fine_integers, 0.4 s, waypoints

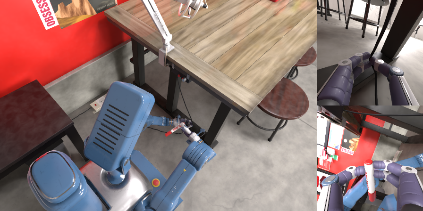R 542 27 416, 9 99 10, 38 6 -92, 11, tips 0 -16 129, 12 12 129, -12 13 130. L 764 70 88, 70 -69 -19, -66 -72 21, 0, tips 0 8 146, 12 -7 148, -12 -4 146. Camera -26 -311 1491, 43 40 -81, 71 -70 3
54171,2694,41563,-14632,-2152,-3872,1110,0,-1574,12887,1152,1228,12933,-1151,1264,12954,76435,6964,8759,19582,-5681,14824,0,0,789,14633,1152,-749,14796,-1151,-350,14599

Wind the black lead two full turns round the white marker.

54307,2835,41516,-14629,-2150,-3874,0,0,403,11499,1152,-391,12009,-1152,-351,12039,76194,6969,8815,19624,-5808,14815,0,0,-3170,11496,1151,2687,12524,-1151,2528,12650
